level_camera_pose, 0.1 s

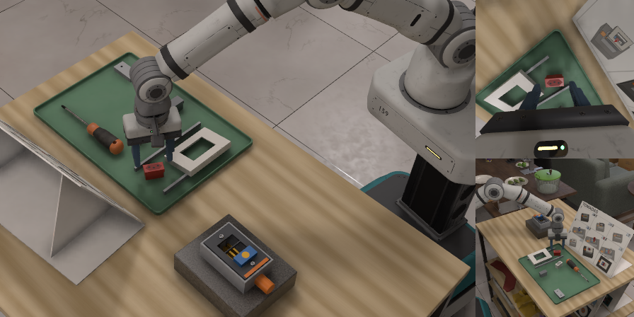R -100 1256 1106, 0 100 0, -96 0 -29, 58. Camera 1320, 5 75 66, 100 -6 0
R475814527500600500404500471058

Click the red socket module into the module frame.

R475817527500600500404500472058
